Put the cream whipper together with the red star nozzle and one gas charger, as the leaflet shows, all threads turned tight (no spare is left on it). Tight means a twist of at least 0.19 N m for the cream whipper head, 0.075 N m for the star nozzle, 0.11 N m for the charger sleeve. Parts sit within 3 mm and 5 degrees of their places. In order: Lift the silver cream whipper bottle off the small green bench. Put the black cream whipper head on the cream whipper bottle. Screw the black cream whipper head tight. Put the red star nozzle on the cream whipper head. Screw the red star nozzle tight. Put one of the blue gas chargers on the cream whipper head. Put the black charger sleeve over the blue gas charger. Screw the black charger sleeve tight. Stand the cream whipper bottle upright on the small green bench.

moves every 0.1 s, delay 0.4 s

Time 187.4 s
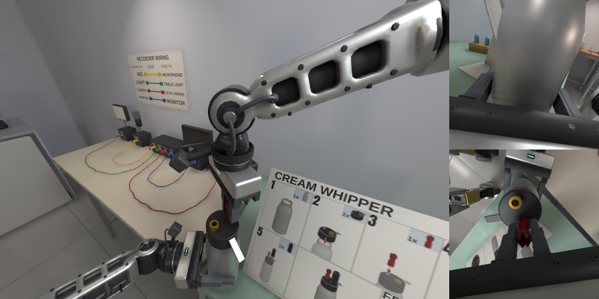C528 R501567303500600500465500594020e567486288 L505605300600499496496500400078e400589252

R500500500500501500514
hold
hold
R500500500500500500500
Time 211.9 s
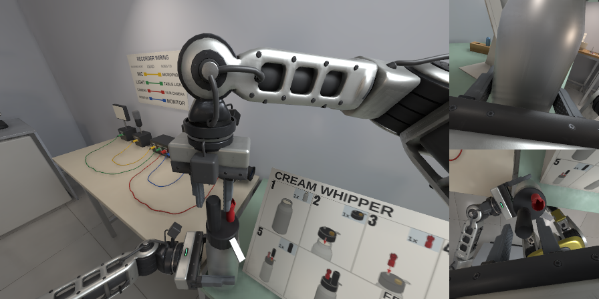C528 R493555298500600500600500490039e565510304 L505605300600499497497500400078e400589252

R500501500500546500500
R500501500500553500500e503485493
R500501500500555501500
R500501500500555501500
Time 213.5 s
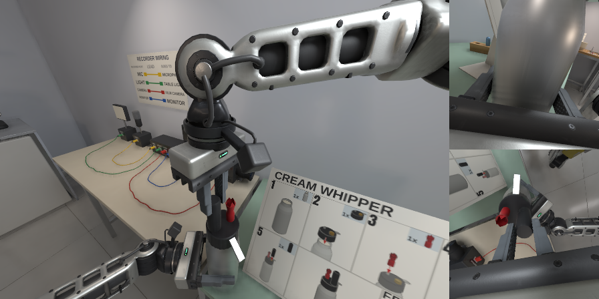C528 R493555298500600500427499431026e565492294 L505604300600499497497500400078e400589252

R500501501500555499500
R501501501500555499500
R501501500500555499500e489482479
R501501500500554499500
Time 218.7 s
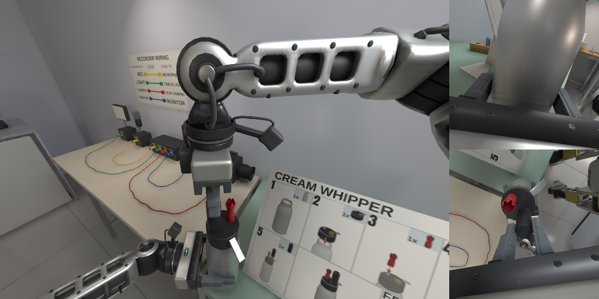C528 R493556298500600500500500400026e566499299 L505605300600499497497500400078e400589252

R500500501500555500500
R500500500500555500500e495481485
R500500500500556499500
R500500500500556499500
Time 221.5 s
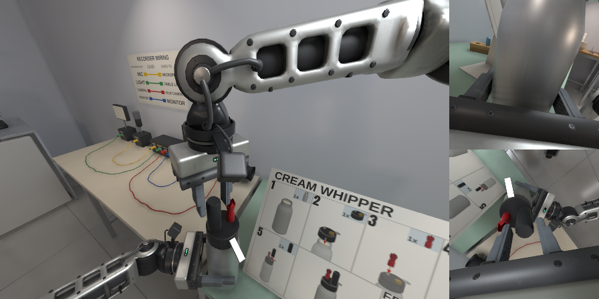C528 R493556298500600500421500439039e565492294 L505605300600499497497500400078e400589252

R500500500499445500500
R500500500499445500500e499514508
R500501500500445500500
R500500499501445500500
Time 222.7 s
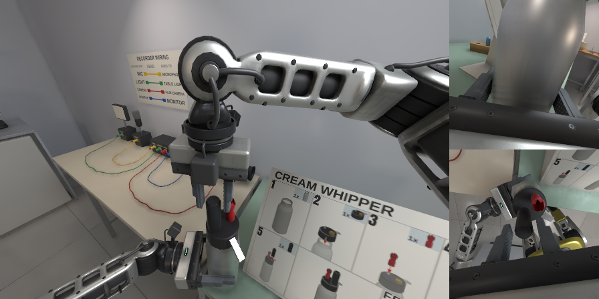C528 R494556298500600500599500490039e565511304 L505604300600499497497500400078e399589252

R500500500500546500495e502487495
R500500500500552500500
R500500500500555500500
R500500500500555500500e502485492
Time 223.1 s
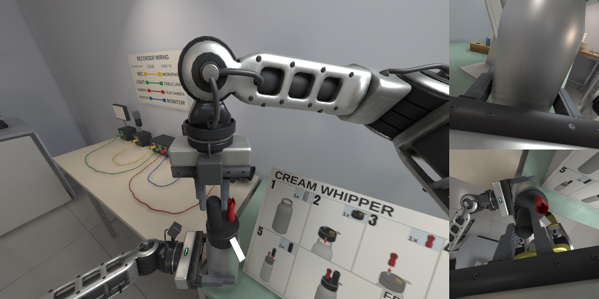C528 R493556298500600500600500497026e564511305 L505604300600499497497500400078e399589252

R500500500500555500500
R500500500500555500500
R500500500500555500500
R500500500500555500500e499483491
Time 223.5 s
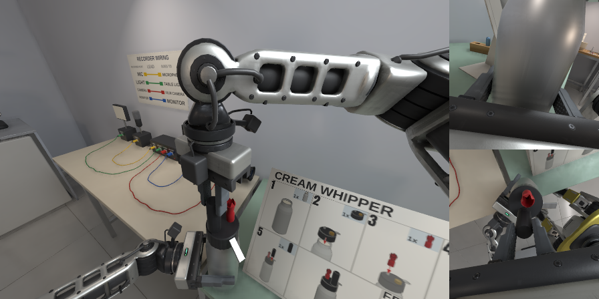C528 R493556298500600500572500431026e565507303 L505605300600499497497500400078e400589252

R500500500500556500500
R500500500500556500500
R500500500500555500500e497483488
R500500501500555500500
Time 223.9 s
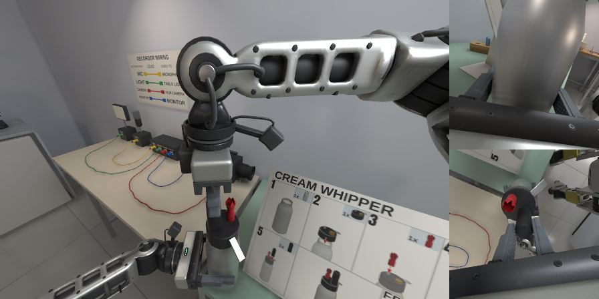C528 R493556298500600500500500400026e566500299 L505604300600499497497500400078e399589252

R500500501500555500500
R500500501500555500500
R500500500500555500500e494482484
R500500500500555500500
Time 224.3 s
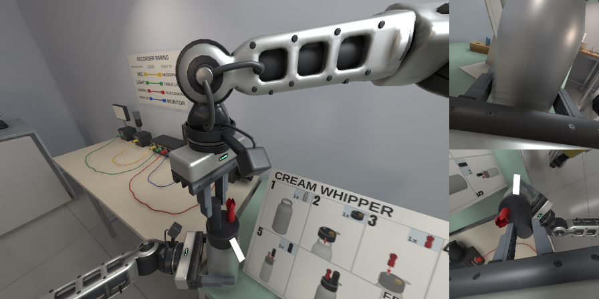C528 R493556297500600500427500432026e565493295 L505605300600499497497500400078e400589252

R500500500500555500500
R500500501500555499500
R500500501500556499500
R500500500500555500500
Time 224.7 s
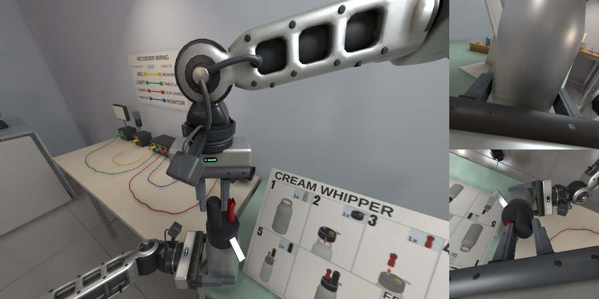C528 R493556298500600500400500506026e564486289 L505604300600499497497500400078e400589252

R500500500500547500500
R500500500500536500506
R500500500500521500504
hold
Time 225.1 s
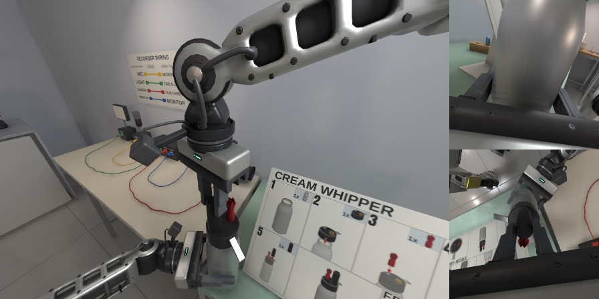C528 R493556298500600500435500576027e560479282 L505604300600499497497500400078e400589252

R500500500500502500500
hold
hold
hold
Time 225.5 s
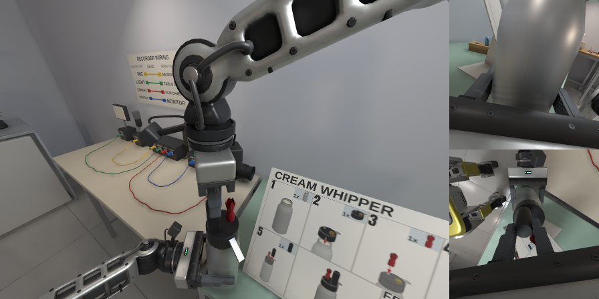C528 R493556298500600500482500598027e557475277 L505604300600499496496500400078e400589252

R500500501500501500513 L500501501500499500532
hold
hold
hold
R500492499 L490500500
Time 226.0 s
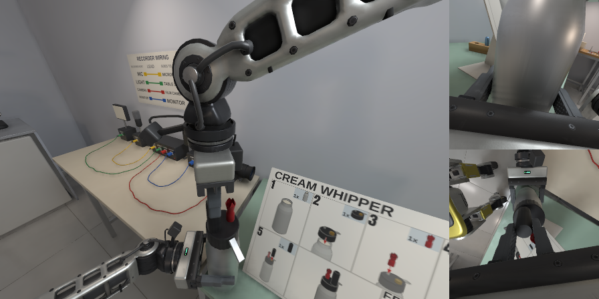C528 R493556298500600500483500599029e557475276 L505604300600499496496500400078e400589252

R501476499 L473500501
R508468493 L457500501
R521469483 L448500501e476484485
R528477478 L452500501e479484487
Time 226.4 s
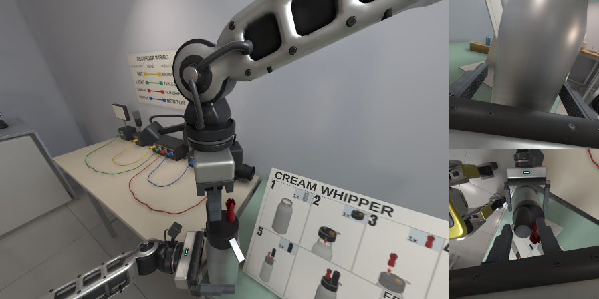C528 R493556298500600500484500599039e557475277 L504605300600499497497500400110e400589252

R524484481 L463499501e486488491
R515491488 L477500501
R506496495 L490500501
hold
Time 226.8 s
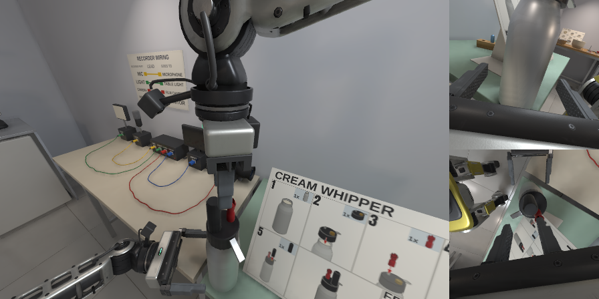C528 R499544293500600500484500599039e564472271 L486605300600499497497500400110e392585246

L500500500
L500500500
hold
hold
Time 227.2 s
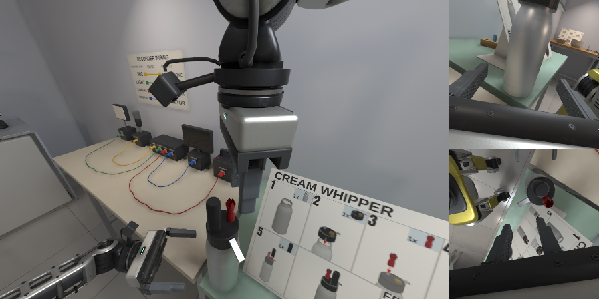C528 R505540289500600500484500599039e572471266 L477605301600499497497500400110e388581243

hold
hold
hold
hold
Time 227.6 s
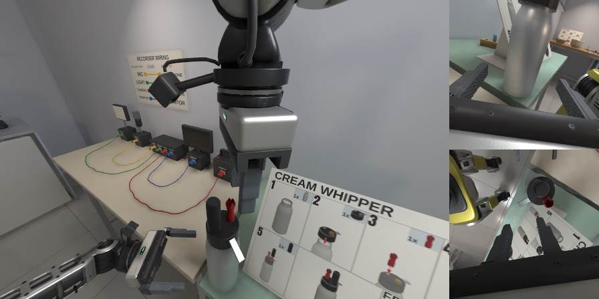C528 R504540289500600500484500599039e572471266 L477605300600499497497500400110e388581243

hold
hold
hold
hold
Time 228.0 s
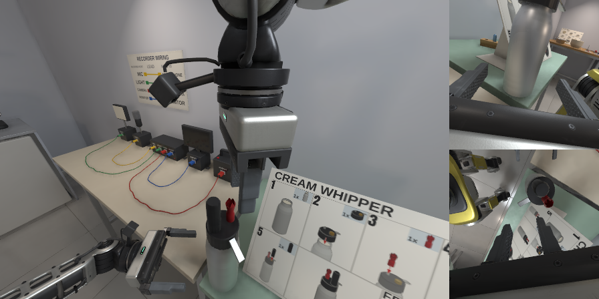C528 R504540289500600500484500599039e572471266 L477605300600499497497500400110e388582243

done
